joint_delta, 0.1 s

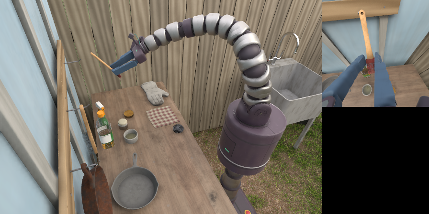R joints 20 9 29 19 12 9 98, 653 -423 1364, 88 -7 -48, -2 -99 10, 34. Torso joints 391. Camera 718 632 1967, -23 -72 -65, -95 30 0

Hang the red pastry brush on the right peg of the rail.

R467502502501520478511490
